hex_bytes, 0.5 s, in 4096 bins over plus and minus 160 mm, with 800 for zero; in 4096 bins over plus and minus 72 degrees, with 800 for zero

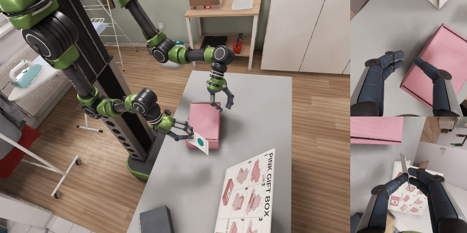R -77 699 443, 81 55 -19, 58 -80 15, 0, tips 0 -7 144, 12 6 146, -12 5 146. L 87 754 615, 22 87 -45, -94 7 -33, 20, tips 0 19 146, 12 -18 147, -12 -18 147. Base. Camera 1769, -15 78 61, 98 19 0

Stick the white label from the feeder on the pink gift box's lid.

C968778196577F78F0FFF8008008008008008008008008008F59AF8B48846224F8D72800800800800800800800800800800800800
